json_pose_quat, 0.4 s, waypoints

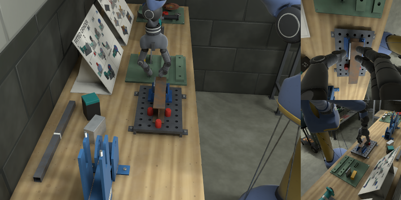R 449 -584 144, -6 6 -100, -80 59 8, 25, tips 0 -25 177, 15 23 178, -15 23 178. Camera 1110 360 868, -45 -66 -61, -84 54 3
{"arm": {"position": [0.449, -0.584, 0.144], "rotation": [0.014, 0.449, -0.893, -0.038], "gripper": 0.025, "thumb": [0.000, -0.025, 0.177], "index": [0.015, 0.023, 0.178], "middle": [-0.015, 0.023, 0.178]}}

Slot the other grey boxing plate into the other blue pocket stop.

{"arm": {"position": [0.377, -0.710, 0.149], "rotation": [0.015, 0.448, -0.893, -0.036], "gripper": 0.032, "thumb": [0.000, -0.028, 0.177], "index": [0.015, 0.027, 0.178], "middle": [-0.015, 0.027, 0.178]}}
